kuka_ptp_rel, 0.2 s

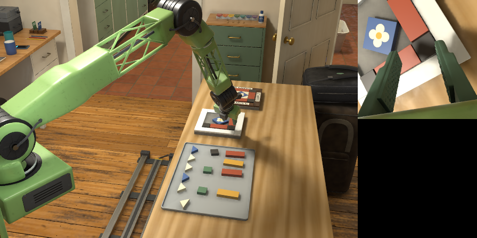R joints 2 69 83 -76 -15 -114, 1097 14 891, 51 22 -83, 23 -97 -12, 46. Torso joints 898. Base. Camera -309 -1047 1886, 62 61 -49, 70 -71 -1

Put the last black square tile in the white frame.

PTP_REL {A1 -1.44, A2 -1.33, A3 2.25, A4 -3.23, A5 8.57, A6 10.68}
